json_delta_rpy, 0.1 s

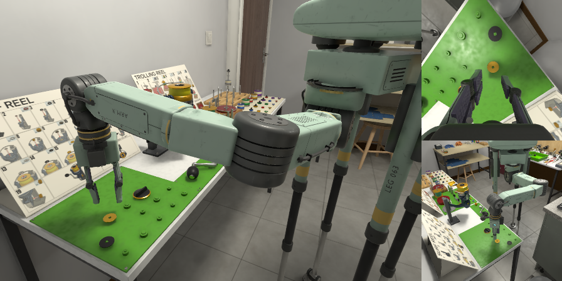R 759 -180 72, -1 0 -100, 98 -19 0, 39. Base. Camera 791 367 431, -46 -79 -41, -87 50 1

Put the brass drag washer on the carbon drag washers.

{"arm": {"position": {"x": 1.0, "y": 2.6, "z": -5.4}}}
